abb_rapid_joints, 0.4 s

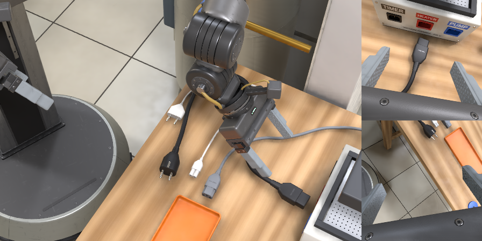R joints 128 26 -105 144 -48 -11 -67, 398 -52 1070, 34 48 -81, 92 3 40, 110. L joints 91 28 -98 90 -80 -42 -4, 689 280 931, 62 29 -73, 42 -91 0, 88. Torso joints 699. Camera 1060 -199 1900, -46 32 -83, 58 81 0
T_ROB_R: MoveAbsJ [127.5,25.5,-105.0,143.8,-48.4,-11.2,-67.3], vmax, fine, tool0;
T_ROB_R: g_MoveTo 110.0;
T_ROB_L: MoveAbsJ [91.5,27.9,-97.8,89.6,-79.8,-41.8,-4.3], vmax, fine, tool0;
T_ROB_L: g_MoveTo 88.0;
Set_torso [699.0];

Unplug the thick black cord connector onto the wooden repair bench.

Stop;
